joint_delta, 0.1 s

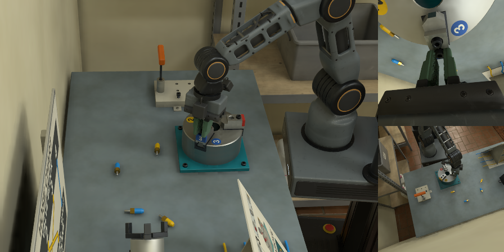R joints -24 11 108 7 55 133, 440 194 129, 6 14 -99, -92 38 0, 12. Torso joints 442. Base. Camera 469 1470 1162, 0 -78 -63, -100 -4 5

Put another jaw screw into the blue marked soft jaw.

R500502501500497500510 B500500500
